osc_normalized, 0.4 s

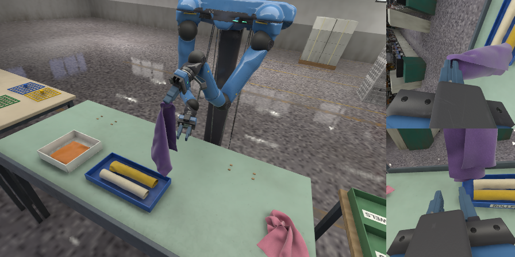R 515 1 235, 92 21 -32, 22 -97 1, 33. L 617 -23 476, 81 -14 -57, -58 -8 -81, 3. Base. Camera 1186 326 824, -75 -31 -58, -43 90 8

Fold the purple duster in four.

[0.012, 0.025, 0.006, 0.013, -0.017, -0.013, 0.31, 0.008, -0.012, 0.000, 0.000, 0.000, 0.000, 0.94, 0.000, 0.000, 0.000]
